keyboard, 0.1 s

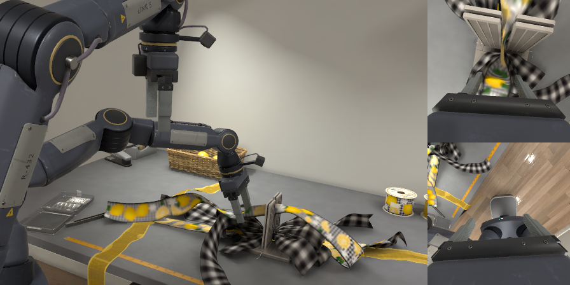R -93 187 827, 0 100 0, 30 0 -95, 110. L 119 548 1239, 33 94 -5, -33 6 -94, 73. Camera 631, 1 27 96, 100 -5 0

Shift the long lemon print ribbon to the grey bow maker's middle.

L> x40
